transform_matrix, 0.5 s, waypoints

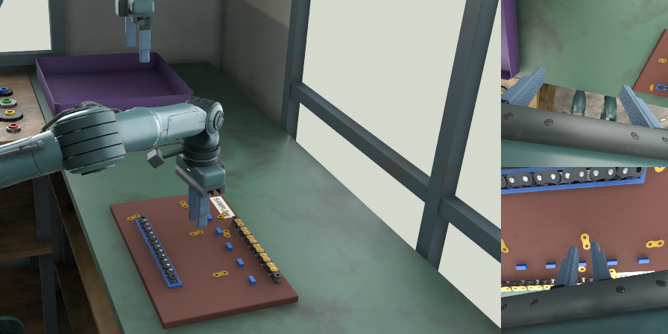R 521 -200 53, 0 0 -100, -16 99 0, 19. L 507 202 267, 0 0 -100, 0 -100 0, 110. Base. Camera 127 -1281 727, 38 82 -44, 92 -39 7
right matrix: -0.988 -0.157 -0.004 0.521 -0.157 0.988 -0.001 -0.200 0.004 -0.001 -1.000 0.053; gripper: 0.019
left matrix: 1.000 0.001 0.001 0.507 0.001 -1.000 0.001 0.202 0.001 -0.001 -1.000 0.267; gripper: 0.110
base: 0.000 0.000 0.000

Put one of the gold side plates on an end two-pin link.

right matrix: -0.987 -0.161 -0.003 0.521 -0.161 0.987 -0.002 -0.198 0.003 -0.002 -1.000 0.026
left matrix: 1.000 0.001 0.001 0.507 0.001 -1.000 0.000 0.202 0.001 0.000 -1.000 0.267
